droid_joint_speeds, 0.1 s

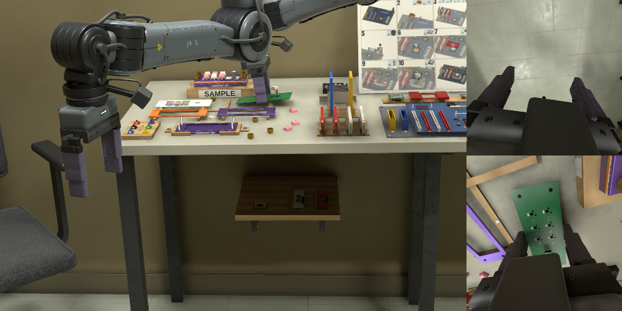R joints -25 -2 16 102 -16 -82 -10, 233 -333 26, -11 -3 -99, 18 -98 1, 60. L joints 0 2 70 101 5 -103 -75, 166 627 169, 0 0 -100, 0 -100 0, 94. Torso joints 583. Base. Camera -470 1595 616, 36 -87 -35, -93 -37 -5

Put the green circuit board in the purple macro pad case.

[-0.06, -0.18, 0.15, 0.43, -0.09, -0.34, -0.09, 0.43, 0.00, 0.00, 0.00, 0.00, 0.00, 0.00, 0.00, 0.00, 0.000, 0.000, 0.000, 0.00]
